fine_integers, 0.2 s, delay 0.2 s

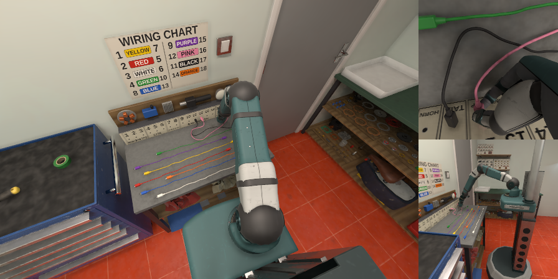R 737 -202 49, 76 -55 -34, -4 49 -87, 0, tips 17 36 124, 16 57 126, 6 45 63. Base. Camera 10 149 828, 57 -19 -80, -32 -95 0
73688,-20212,4858,-5881,20309,-11703,0,1667,3646,12362,1625,5658,12556,629,4520,6292,0,0,0

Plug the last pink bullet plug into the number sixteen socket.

75384,-20209,5387,-5843,20254,-11724,39,1884,6591,10984,2225,2658,10956,627,4519,6306,-18,0,1
